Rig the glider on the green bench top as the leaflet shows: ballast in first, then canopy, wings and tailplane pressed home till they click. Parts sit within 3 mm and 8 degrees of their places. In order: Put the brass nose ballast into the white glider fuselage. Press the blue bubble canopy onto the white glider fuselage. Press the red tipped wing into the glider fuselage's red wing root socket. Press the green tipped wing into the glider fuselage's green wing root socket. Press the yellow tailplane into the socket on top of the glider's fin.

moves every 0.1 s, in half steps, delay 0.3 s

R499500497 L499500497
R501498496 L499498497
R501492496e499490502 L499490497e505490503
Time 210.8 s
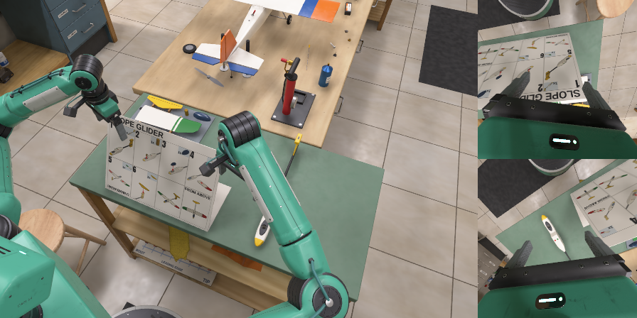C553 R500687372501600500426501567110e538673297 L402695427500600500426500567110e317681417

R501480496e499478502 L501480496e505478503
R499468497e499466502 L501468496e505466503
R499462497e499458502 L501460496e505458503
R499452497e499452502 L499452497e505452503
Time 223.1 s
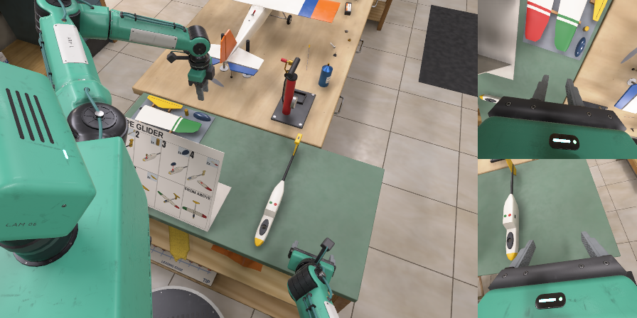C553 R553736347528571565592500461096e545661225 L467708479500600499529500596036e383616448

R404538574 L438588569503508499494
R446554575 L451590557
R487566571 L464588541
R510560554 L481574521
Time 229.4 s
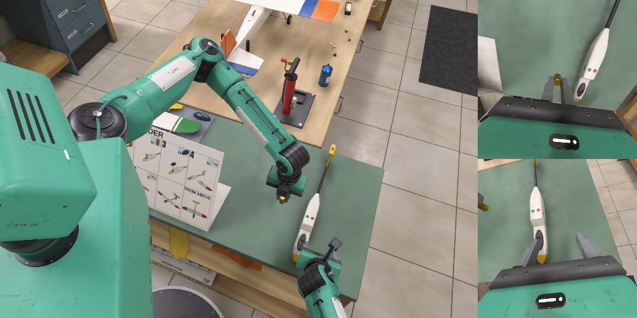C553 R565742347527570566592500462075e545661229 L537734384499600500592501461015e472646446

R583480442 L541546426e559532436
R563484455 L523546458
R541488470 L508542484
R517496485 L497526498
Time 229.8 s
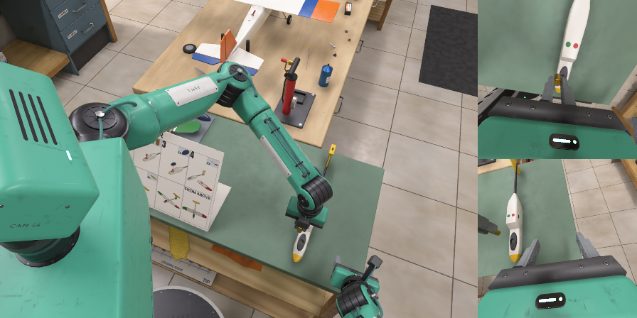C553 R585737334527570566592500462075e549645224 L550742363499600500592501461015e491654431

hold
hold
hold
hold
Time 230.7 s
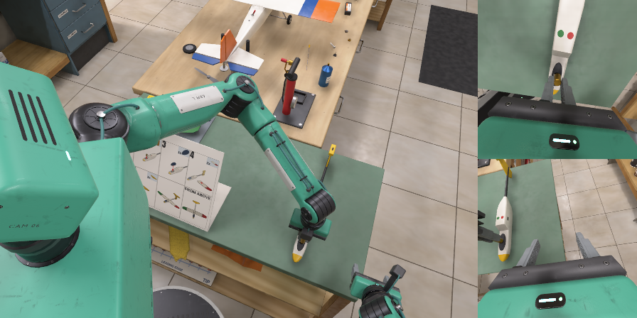C553 R594735329527570566592500461075e551636226 L552749360500600500592500461015e495658425

R495504497 L498502499
R493504496
hold
R495502497 L497500498
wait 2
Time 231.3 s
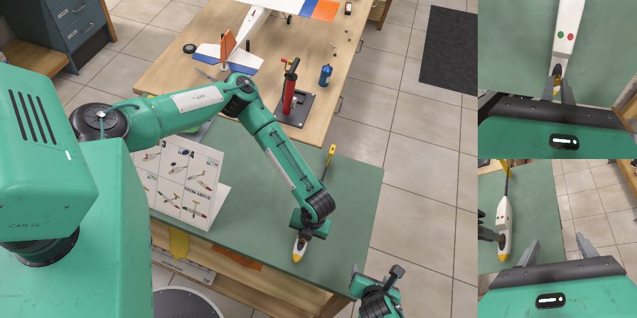C553 R593735329527570566592500462075e551636226 L552750360500600500592500461015e495658425

L496502495
L494502494
L493504493
L495506497
L497508498
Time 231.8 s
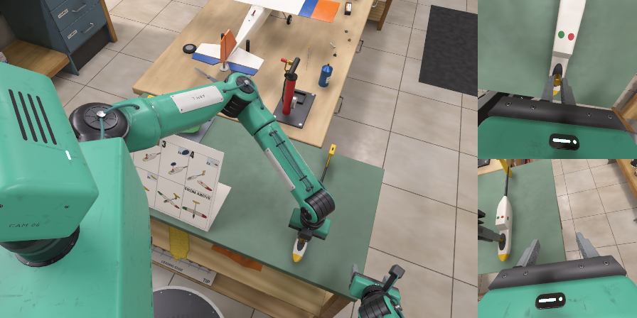C553 R593735329527570566592500461075e551636226 L551750360500600500592500461015e495659425

L498508499
L498510496
L498510496
L498510496
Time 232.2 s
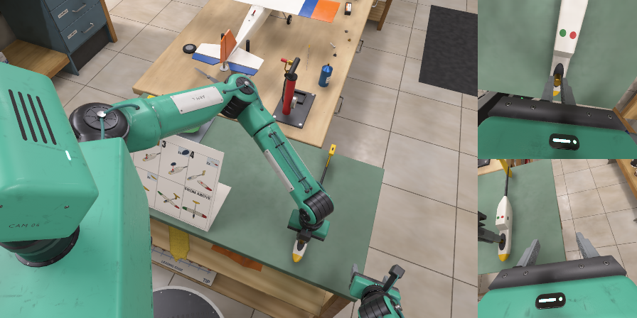C553 R593735329527570566592500461075e551636226 L551751360500600500592500461015e495659425

L498510499
L498510499
L497510498
L497512498
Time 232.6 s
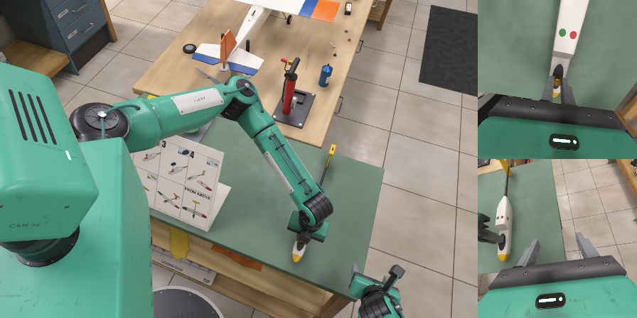C553 R593735329527570566592500461075e551636226 L551753359500600500592500461015e495660424

L498512499
L499508497
hold
R497500498 L497500498
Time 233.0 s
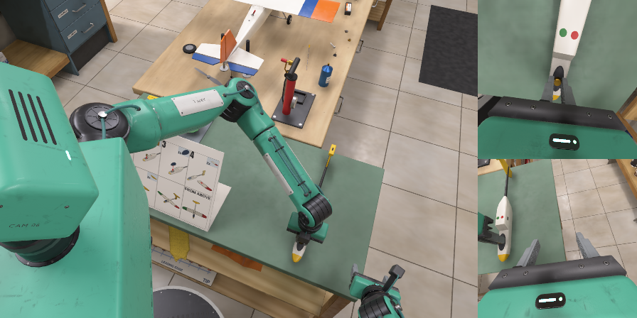C553 R593735329527570566592500461075e551636226 L551756360500600500592500461015e495662423

hold
hold
L499500497
hold
hold
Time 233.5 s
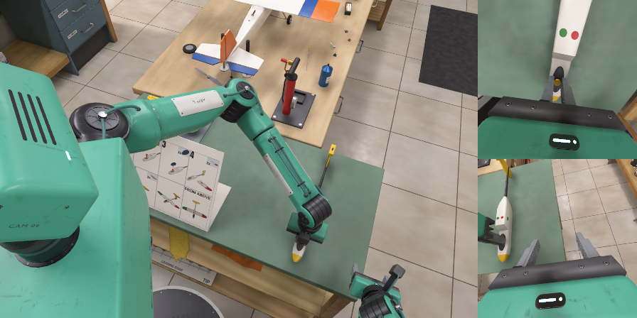C553 R593735329527570566592500461075e551636226 L551756360500600500592500461015e495662423

L498500496500500500519
hold
hold
hold
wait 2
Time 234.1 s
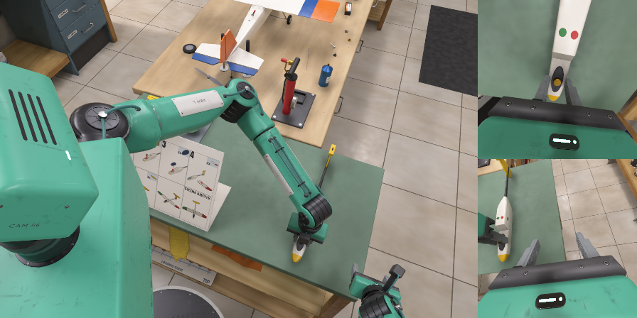C553 R593735329527570566592500461075e551636226 L551756359500600500592500461034e495662423

L498480499
L496458502
L486448517503498499500
L472454536502494501500
L452466566500486500500
L435482592500478500505
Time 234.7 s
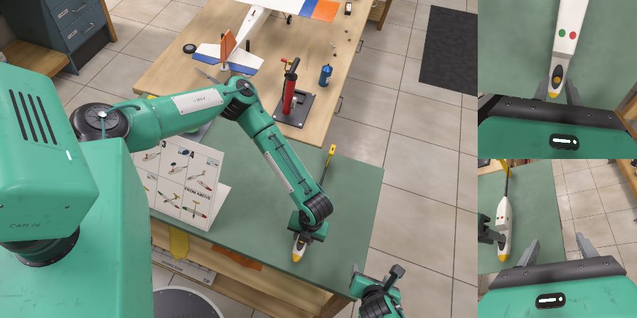C553 R593735329527570566592500461075e551636226 L551752360500600500592500461034e495660425

L427494605500470500500e406476575
L428498606500466500500e407472566
L428500606500462500500
L428502606500460500500
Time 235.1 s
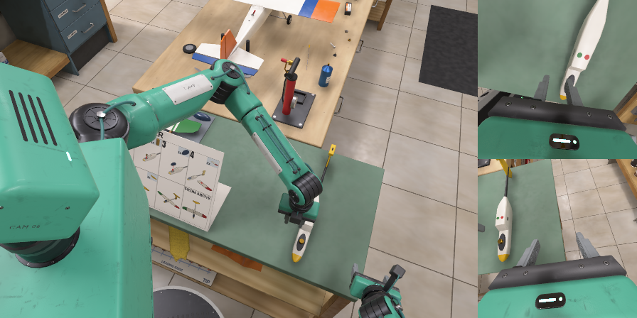C553 R593735329527570566592500462075e551636226 L542744373500600501596500471035e483655437

L426504607502458501500
L426502609502456501500
L426502609500454500505
L428502606500454500504
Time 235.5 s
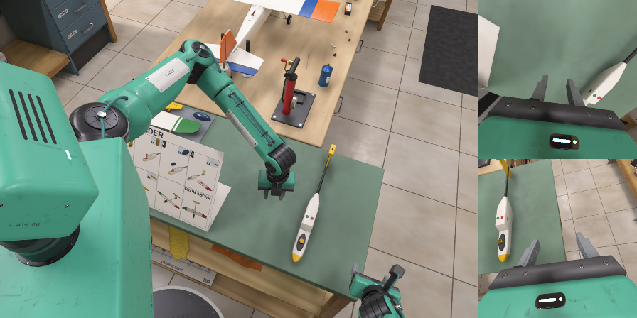C553 R593735329527570566592500461075e551636226 L527744396501600500600499497039e461649450

L428502606500454500500
L428502606500454500500
L427502608502454501500
L426502607502456501503
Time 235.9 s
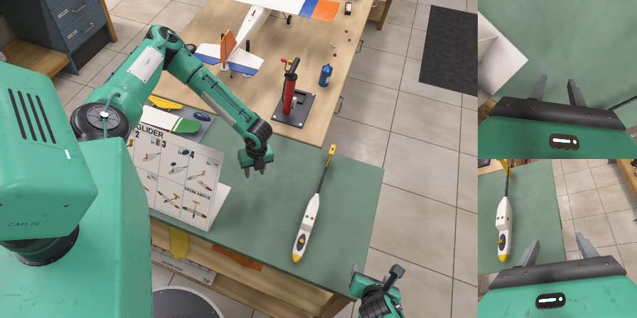C553 R593735329527570566592500462075e551636226 L512744420500600500595500530043e439642457

L428500606501456498500
L427502608501456498500
L428502606500460500500
L428502606500462500500
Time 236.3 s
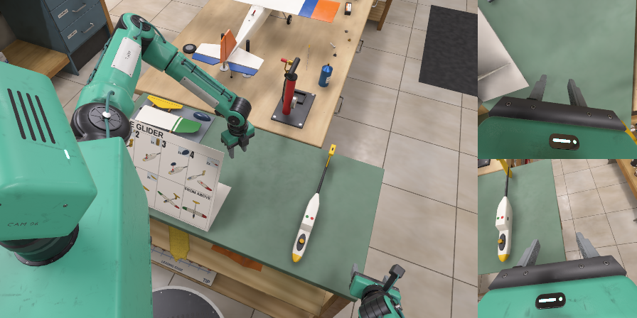C553 R593735329527570566592500461075e551636226 L497745443500600500580500560046e421635458

L430500607502464501500
L427500608502468501500
L429502604501474498500
L429506604501480498500
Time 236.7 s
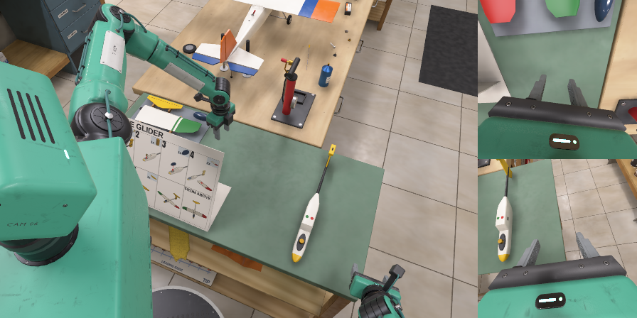C553 R593735329527570566592500461075e551636226 L482745467500600500558500581046e410628457

L439514589502490501500
L452522569502496501500
L472530539
L487534513
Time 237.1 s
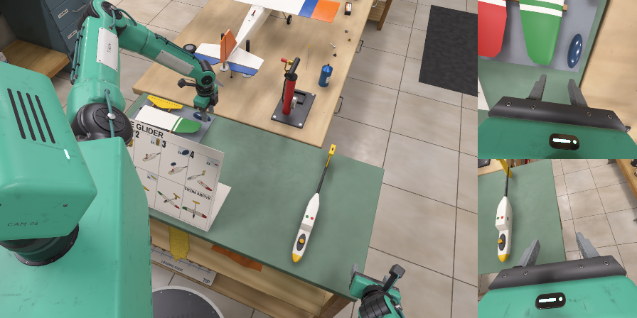C553 R593735329527570566592500461075e551636226 L468746490501600500541500591046e406625456

L496524499
hold
hold
hold
